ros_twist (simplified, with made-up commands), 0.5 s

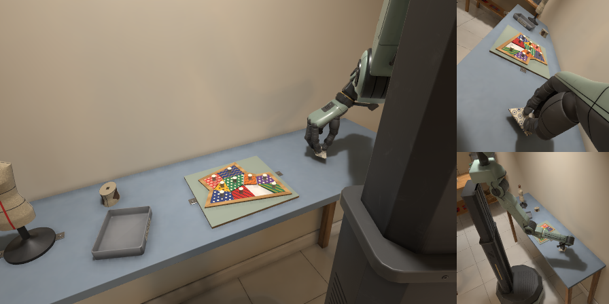R 529 -43 50, 0 0 -100, -10 99 0, 4, tips 19 43 149, 31 66 150, 8 67 150, -13 48 77. Base. Camera -335 251 552, 86 3 -51, 1 -100 -5

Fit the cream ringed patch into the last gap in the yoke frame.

twist: {linear: {x: -0.020, y: 0.128, z: 0.051}, angular: {x: 0.00, y: -0.01, z: -1.15}}
gripper: {position: 0.001}
thumb: {thumb_x: 0.000, thumb_y: 0.000, thumb_z: 0.000}
index: {index_x: 0.000, index_y: 0.000, index_z: 0.000}
middle: {middle_x: 0.000, middle_y: 0.000, middle_z: 0.000}
ring: {ring_x: 0.000, ring_y: 0.000, ring_z: 0.000}
cmd_vel: {linear: {x: 0.000, y: 0.000}, angular: {z: 0.000}}
